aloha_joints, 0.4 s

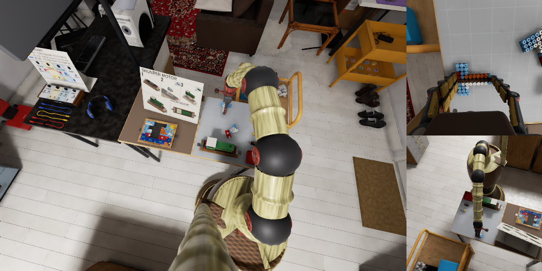R joints -25 50 30 63 0 37 104, 648 292 21, -1 0 -100, -98 -19 1, 88. Torso joints 339. Base. Camera 33 218 1003, 33 13 -93, 38 -92 0
[-0.441, 0.874, 0.524, 1.104, 0.000, 0.641, 1.823, 0.67, 0.339, 0.000, 0.000, 0.000]

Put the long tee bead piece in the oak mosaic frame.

[-0.485, 0.697, 0.585, 1.268, -0.002, 0.588, 1.868, 0.62, 0.339, 0.000, 0.000, 0.000]
